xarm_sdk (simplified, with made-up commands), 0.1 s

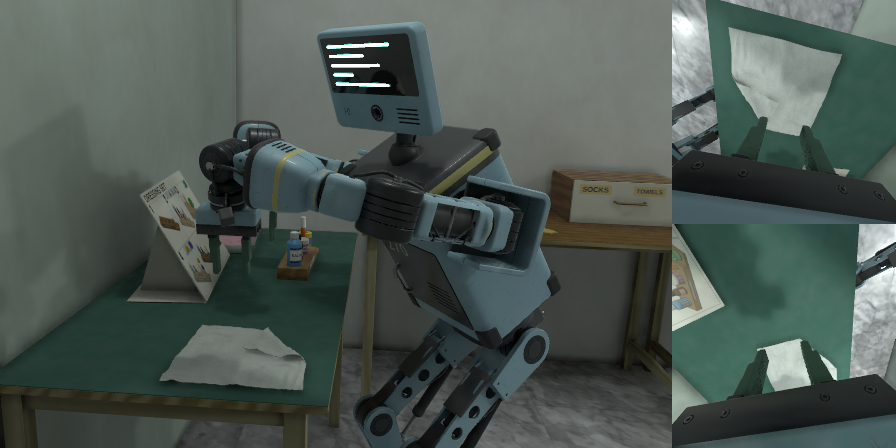R 453 -106 976, 7 12 -99, -86 51 0, 46. L 582 113 974, -8 -12 -99, 86 -52 -1, 46. Base. Camera 897 1195 1316, -43 -88 -22, -90 43 3
right.set_servo_cartesian([452.5, -106.2, 975.8, 179.9, 8.0, -120.8])
right.set_gripper_position(355)
left.set_servo_cartesian([582.4, 112.8, 973.9, -179.5, 8.2, 58.9])
left.set_gripper_position(354)
base.move(0.0, 0.0, 0.0)

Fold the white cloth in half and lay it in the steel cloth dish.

right.set_servo_cartesian([454.7, -100.8, 971.8, 179.9, 8.0, -122.3])
left.set_servo_cartesian([583.8, 117.0, 971.9, -179.5, 8.2, 58.9])
